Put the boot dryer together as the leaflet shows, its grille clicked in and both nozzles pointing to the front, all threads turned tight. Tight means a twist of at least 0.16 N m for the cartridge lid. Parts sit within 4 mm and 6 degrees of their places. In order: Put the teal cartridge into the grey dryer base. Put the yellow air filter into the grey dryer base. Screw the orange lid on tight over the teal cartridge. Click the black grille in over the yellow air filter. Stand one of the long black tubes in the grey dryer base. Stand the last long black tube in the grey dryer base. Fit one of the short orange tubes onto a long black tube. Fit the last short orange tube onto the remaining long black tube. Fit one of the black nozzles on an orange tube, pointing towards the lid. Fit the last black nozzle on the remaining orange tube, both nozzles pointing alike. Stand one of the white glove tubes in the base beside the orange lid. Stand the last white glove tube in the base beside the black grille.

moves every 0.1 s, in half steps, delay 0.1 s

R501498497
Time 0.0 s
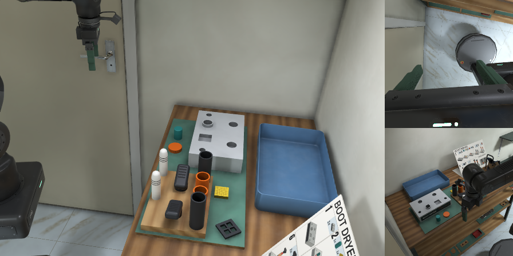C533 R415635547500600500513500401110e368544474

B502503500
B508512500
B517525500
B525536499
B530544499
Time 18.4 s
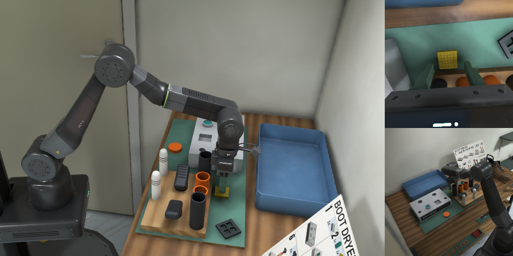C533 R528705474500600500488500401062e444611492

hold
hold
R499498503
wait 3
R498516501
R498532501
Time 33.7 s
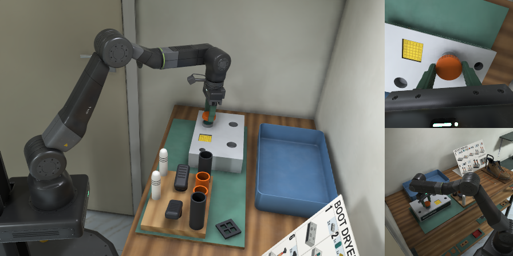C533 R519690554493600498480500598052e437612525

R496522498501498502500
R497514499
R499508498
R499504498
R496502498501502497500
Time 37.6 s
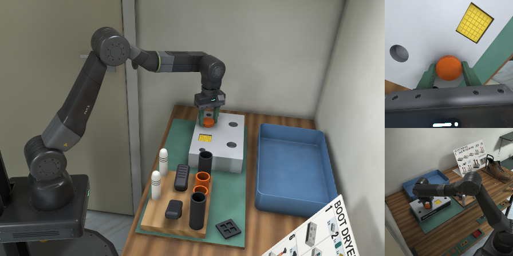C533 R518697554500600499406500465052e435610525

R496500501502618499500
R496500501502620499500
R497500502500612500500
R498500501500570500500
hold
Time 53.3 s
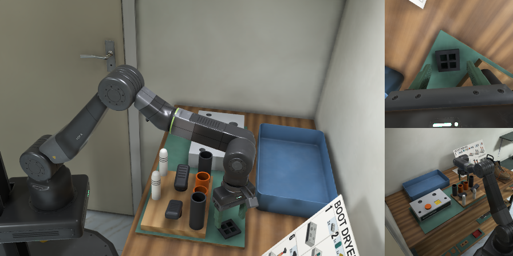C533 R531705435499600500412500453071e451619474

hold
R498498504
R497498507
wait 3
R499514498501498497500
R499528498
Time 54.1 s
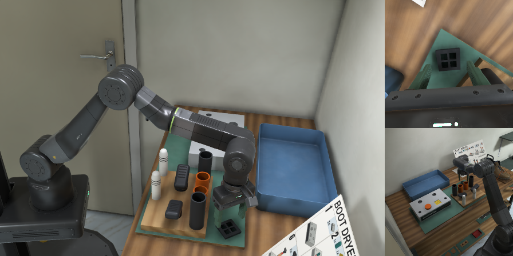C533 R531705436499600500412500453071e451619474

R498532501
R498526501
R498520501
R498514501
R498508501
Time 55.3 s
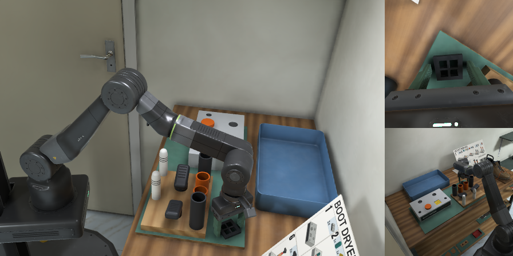C533 R531714436500600500412501453071e453621473

hold
hold
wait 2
R497474502
R496446505
R497414517499504498500
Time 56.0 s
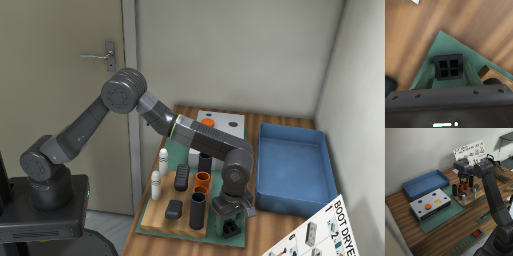C533 R531712436500600500412501453056e452620474

R494394530499510498500
R489394553499514498500
R486406574499518498500
R483426595500520500500
R479444607499522498500
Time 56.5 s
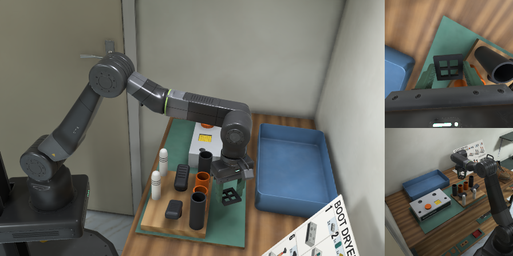C533 R529687447502600499408502462056e443611481

R477460615501522497500
R478472620501522497500
R478480620499522498500
R478484620499522498500
R478484620501522497500
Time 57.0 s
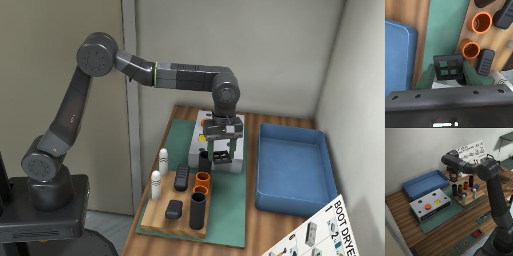C533 R524677478503600498402503482056e432603494

R478486620501522497500
R478488620499522498500
R478496620499522498500
R478512617500520500500
R478530610502518499500
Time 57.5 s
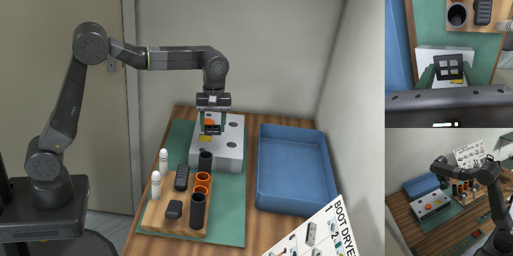C533 R519674511505600495400505503056e425600505

R482552586502514499500
R486568559500508500500
R494566530
R498552511
R497526499
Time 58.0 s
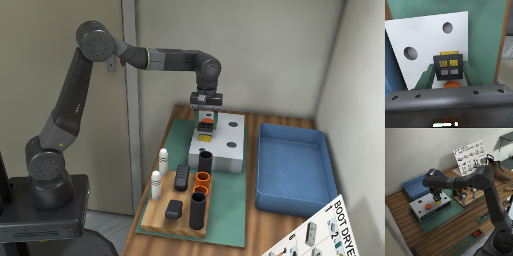C533 R515688531504600494401505513056e426603514

hold
hold
hold
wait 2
R498500497
R499500496
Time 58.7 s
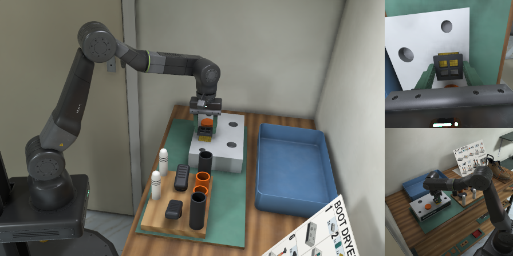C533 R515692531504600495401505513056e427603514

hold
hold
hold
R499510498501500497500
R499522498
R499520498
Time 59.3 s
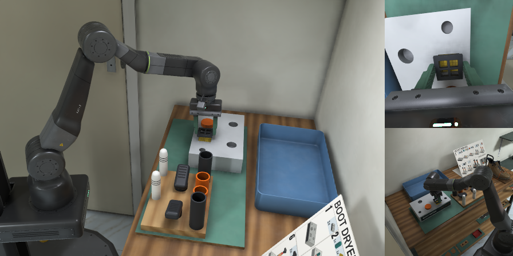C533 R515694531505600495401506513056e427603514

R499512498
R499506498
R499504498
R497504502
R495502503501500502500
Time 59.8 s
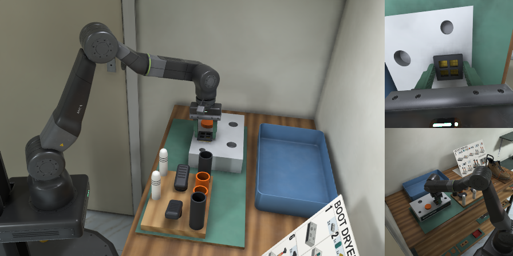C533 R515697531505600495401506513056e428604515

R496504501506500506500
R499506498510500508500
R499510498509500506500
R499516498
R499524498
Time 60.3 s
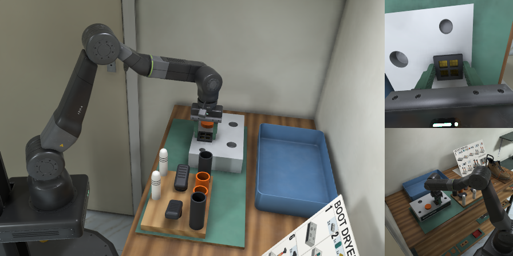C533 R515698531501600501401501513056e430605514

R497530499
R497530499
R497528499
R497518499498500501500
R497510499
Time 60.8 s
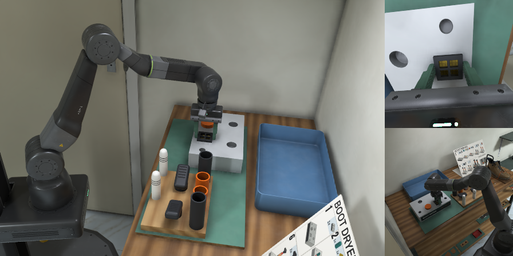C533 R515698531502600501401501513056e431605514

R497504499
R496500498
hold
R496498498
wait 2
R497498499498500501514
hold
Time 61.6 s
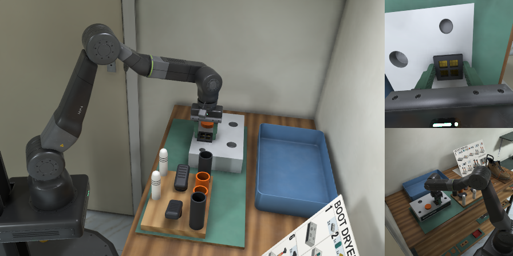C533 R515698531501600500401501513056e430605514

hold
R499500498500500500500
R499500498
hold
hold
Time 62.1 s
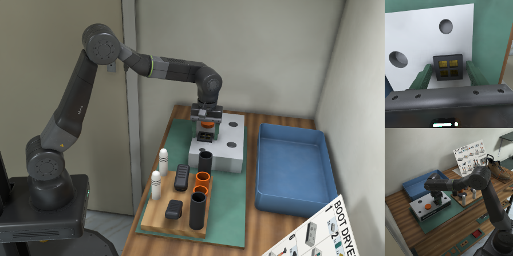C533 R515698531501600500401501513070e430605514

R498478497500498500500
R497456492497492499500
R495438474490472499500
R494434454483450499490
R493442438477436498500
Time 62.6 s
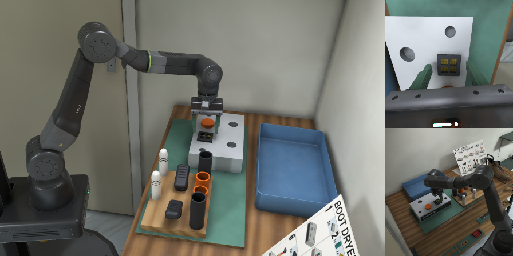C533 R515688528502600495400502498070e427603513

R491454432475426495500
R493462428475422490500
R494468425477424486500
R494474425479424485500
R495480427481424482500
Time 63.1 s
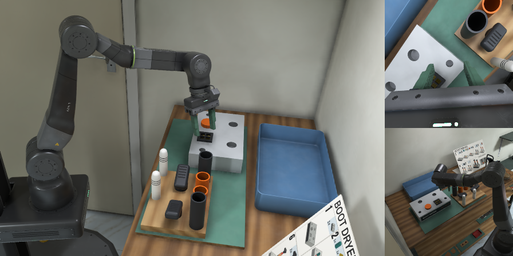C533 R513677508520596480425502434060e416597506

R496484428484424479500
R496486428487426477500
R496492431491434479500
R495500434494446483500
R500514452497468488500
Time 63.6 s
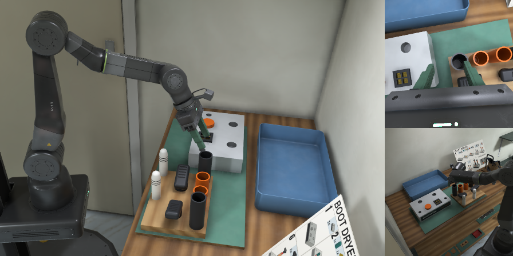C533 R512674489548587492482501402060e399592497

R501522473498486494500
R501516490
hold
hold
hold
hold
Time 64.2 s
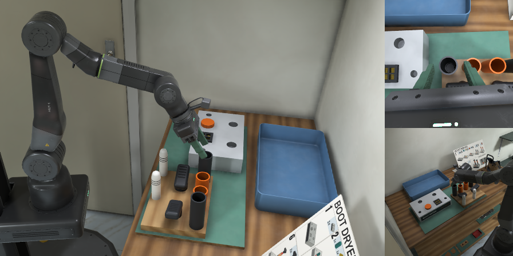C533 R512678484552585496493500400060e397591495

R501500502
hold
hold
R498498501
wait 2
R504516499
R509534499500498500500
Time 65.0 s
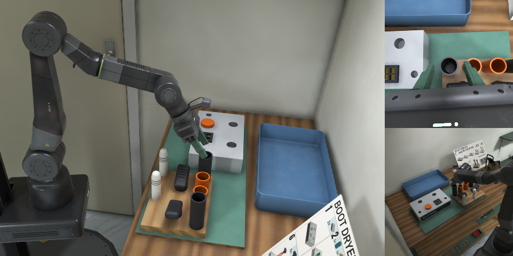C533 R513678484552585496493500400060e398591495

R509538499
R506530501
R503524501
R503518501
R502510499
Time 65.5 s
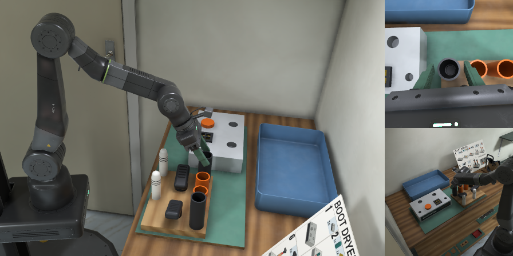C533 R515686484552585497493500400060e403593495

R500504500
hold
hold
R497498499501500502475
hold
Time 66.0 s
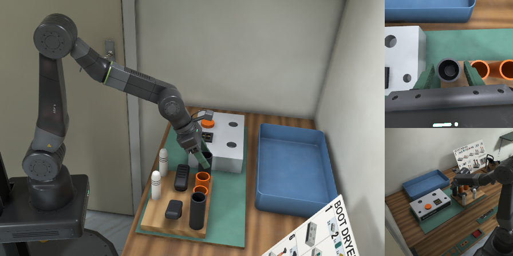C533 R515688484552585497493500400060e405593495

R500500500500500500500
hold
hold
hold
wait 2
R498474501
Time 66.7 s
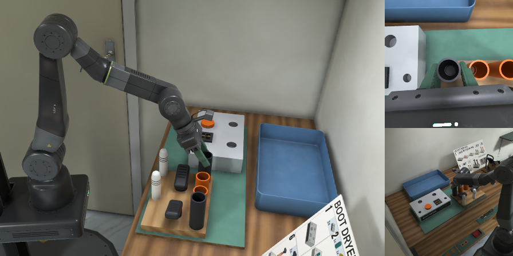C533 R515688484551586497493500400043e405593495

R498446501
R499426503
R502420511
R515434541500496500500
R528456572500490500500
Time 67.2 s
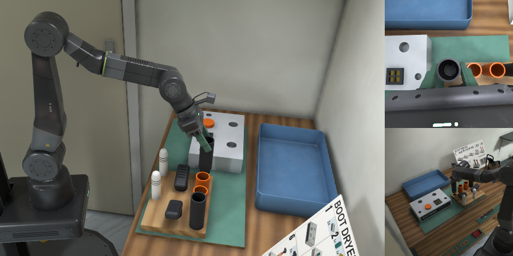C533 R516672486552586497494500400043e399592495

R540474598499484498500
R545482614499480498500
R548484621500476500500
R548484621502474499500
R547484620502476499500
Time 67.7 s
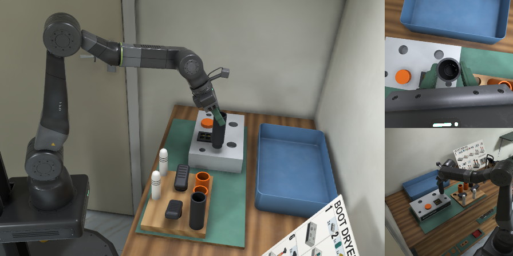C533 R528666515551586505511499401043e407594501

R547484620502476499500
R547484620502474499500
R546486618502476499500
R540494605500482500500
R534504588500490500500
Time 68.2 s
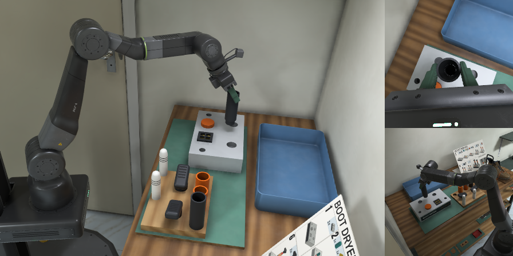C533 R541662547549586517533500406043e422600512

R521518553502494499500
R507528522
R499518503
hold
R498498497
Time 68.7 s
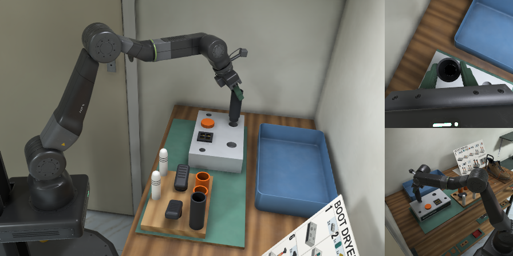C533 R545667558548586519536500407043e429605519

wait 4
R498496497
hold
R498498497
hold
hold
R497510499
R497522499
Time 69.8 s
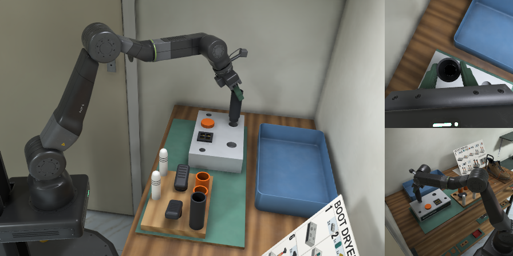C533 R545667557548586519536500407043e429605519

R499524498
R499518498
R499516498
R497518499
R498518497
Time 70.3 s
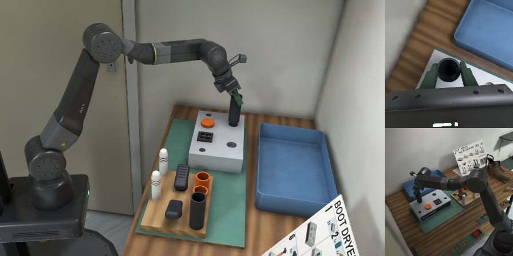C533 R545673558548586519536500407043e430606519

R498514497
R499510498
R499508498
hold
R496500498
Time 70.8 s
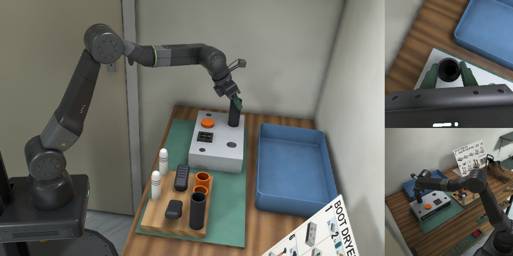C533 R545677557548586519536500407043e431606520

hold
hold
R499502498498502501514
hold
hold
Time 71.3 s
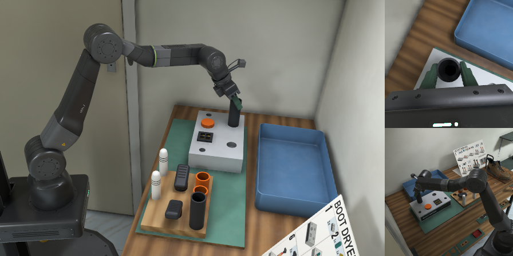C533 R545677558549585519536500407043e430606520

R498500497500500500500
hold
R499498498
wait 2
R490474495
R481450489
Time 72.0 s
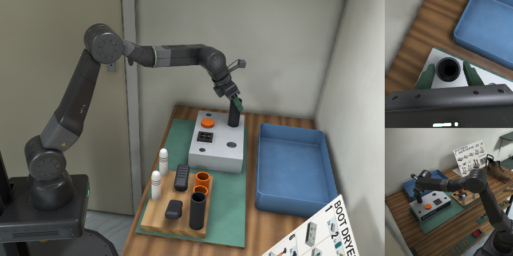C533 R545677557548586518536500407057e431606520

R473442465500502500500
R467452438500506500503
R463472407500514500500
R462492384500520500500
R462502372500526500500
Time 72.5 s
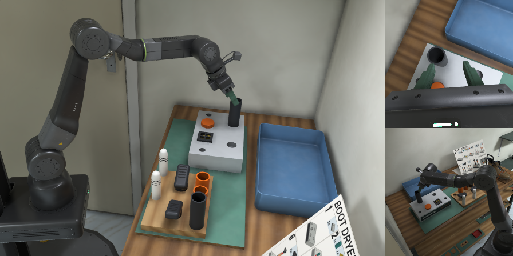C533 R538666545549586516531500405057e421600512

R461506370501530502500
R462508372501532502500
R462508372498534501500
R462508372498534501500
R462508372498532501500
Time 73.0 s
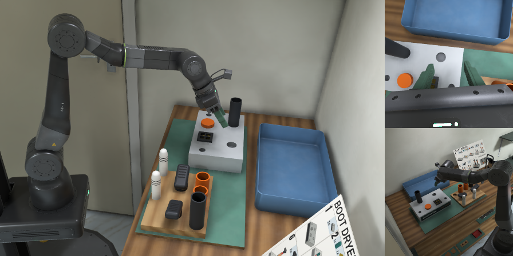C533 R528668510551586502504501400060e408594501

R462508372500532500500
R460506373500532500500
R460506373498532501500
R462508372498532501500
R462508372498532501500
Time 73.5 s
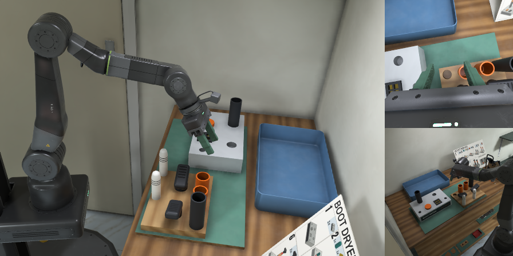C533 R517670475549586487474501403060e401592494

R460508373498530501500
R462512379498524501500
R467516388500516500500
R481524419500508500500
R492528455
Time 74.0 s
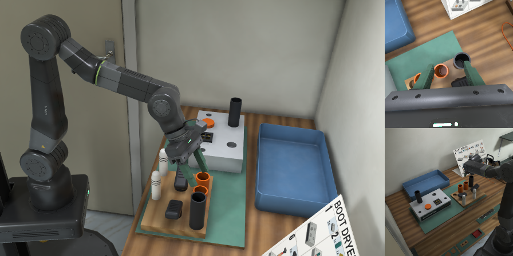C533 R507673442545586476452501412060e400592489

R498520482
hold
hold
hold
hold
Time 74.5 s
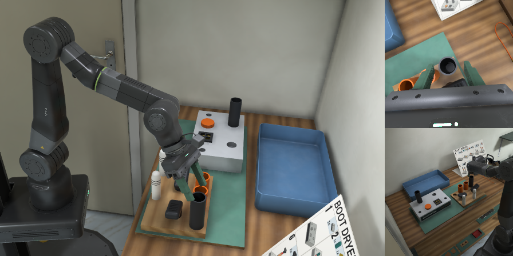C533 R506678436544586476451500413060e403593487

R499500503
R501500504
R501500504
hold
hold
R502520499499502498500
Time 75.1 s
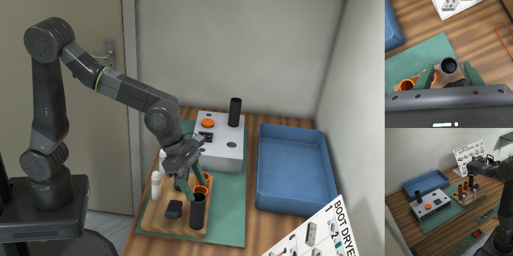C533 R506678436544586476451500413060e403593487

R507540496
R508544495
R507538496
R503528498
R502520499
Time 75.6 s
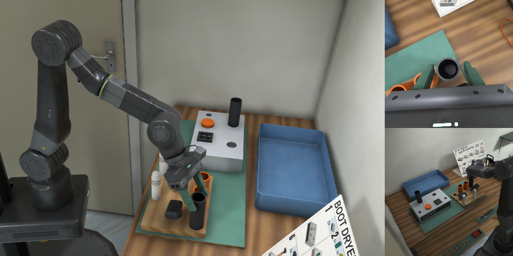C533 R508687435545586475450500413060e408594486

R502514499
R500508500
hold
hold
R498498501500500500475
hold
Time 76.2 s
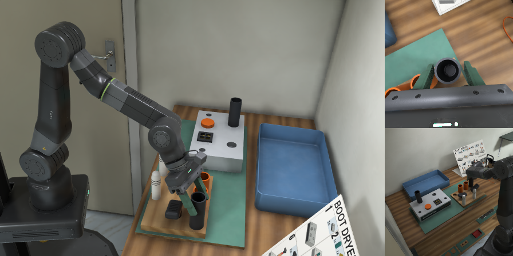C533 R509690435545586475450500413060e410595485

hold
hold
hold
hold
R498472501
R499442503
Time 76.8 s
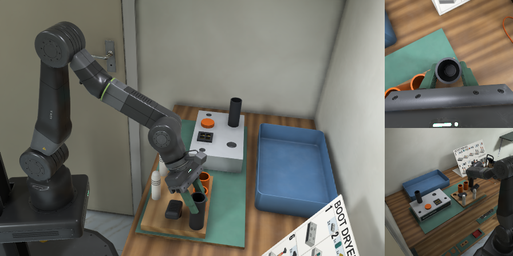C533 R508690435544586475450500413044e410595485

R501408504
R502390511498498501500
R509392532500492500500
R519414559500486500500
R532442589500478500500
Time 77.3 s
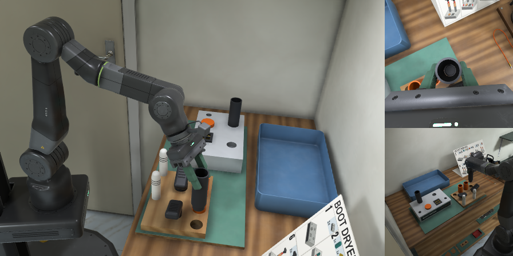C533 R510667438545586476453500412044e402592488

R541464614500472500500
R545484624500468500500
R544500626502468499500
R543508625502468499500
R543510625502468499500
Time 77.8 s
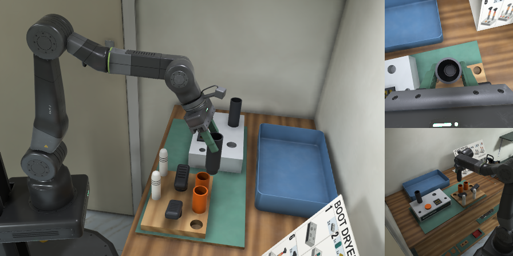C533 R521659467549586488476500403044e403592493

R544510626502468499500
R544510626500468500500
R543510625500468500500
R542512623502470499500
R538516614502478499500
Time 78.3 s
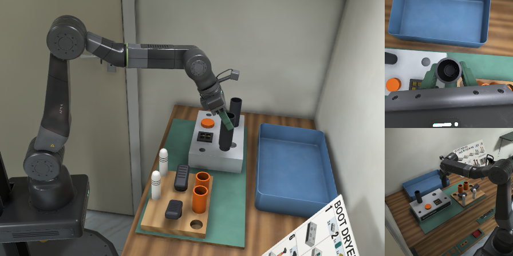C533 R533661501551586502506500400044e412595499

R535524597502486499500
R520532561
R508536526
R501522504500498500500
R500506500
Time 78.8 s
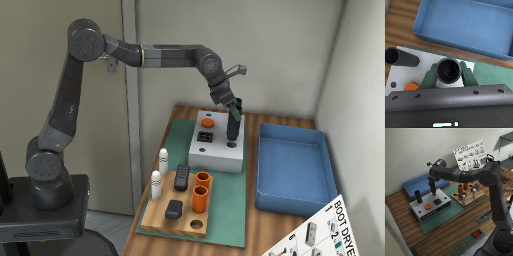C533 R541668523550586509517500401044e421599506

hold
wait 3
R498498497
hold
hold
hold
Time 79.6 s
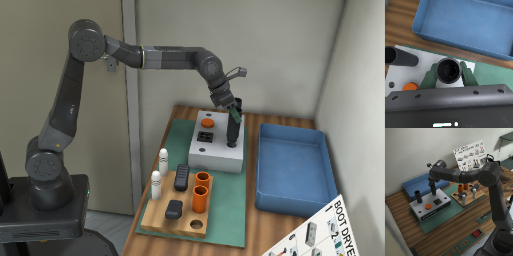C533 R541670522550586509518500402044e422599506

R497510499501500497500
R497522499
R497524499499502498500
R499518498
R497518499
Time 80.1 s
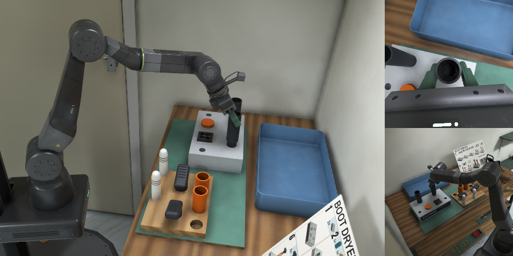C533 R541674522551586508517499402044e422599506

R497518499
R499518498
R499514498
R497512499
R497508499
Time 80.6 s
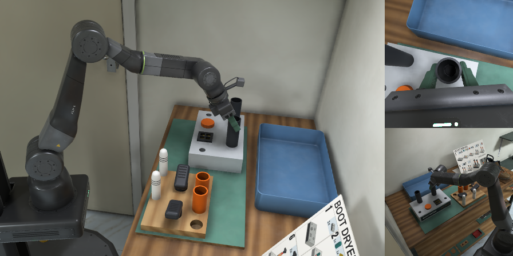C533 R541679522551585509517500402044e423600507

hold
hold
R499502498500500500514
hold
hold
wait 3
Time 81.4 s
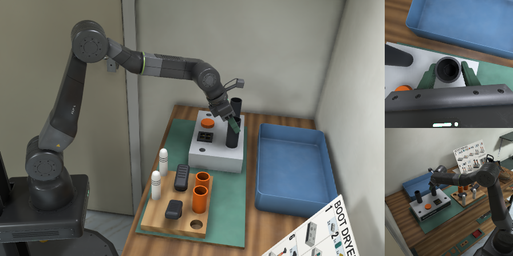C533 R541680522551586509517500402058e424600507

hold
hold
R492478498
R483458497
R476444492
R469442482500502500497
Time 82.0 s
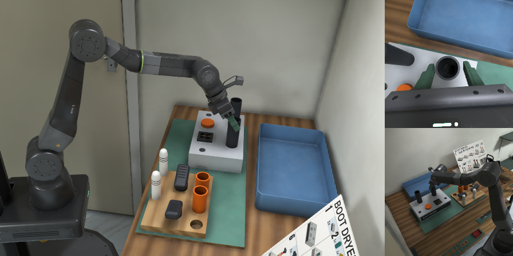C533 R539676522551585509517500401058e421599506

R455456457500506500500
R441474431500512500500
R435490411501518497500
R437504403501522497500
R443518398499522498500
